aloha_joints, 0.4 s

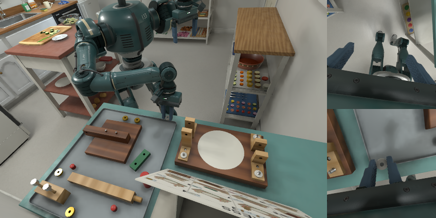R joints 82 24 -86 88 -107 96 -62, 511 -116 72, 10 -18 -98, -82 -57 2, 23. L joints 125 49 -91 124 -57 98 -103, 313 163 286, 0 0 -100, 0 -100 0, 110. Torso joints 414. Base. Camera 931 -378 613, -61 36 -70, 59 80 -10
[2.177, 0.847, -1.589, 2.160, -0.991, 1.704, -1.791, 1.00, 1.430, 0.424, -1.509, 1.534, -1.871, 1.682, -1.077, 0.21, 0.414, 0.000, 0.000, 0.000]

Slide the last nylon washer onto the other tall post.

[2.177, 0.847, -1.589, 2.160, -0.991, 1.703, -1.791, 1.00, 1.503, 0.126, -1.500, 0.995, -1.860, 1.648, -1.319, 0.00, 0.414, 0.000, 0.000, 0.000]
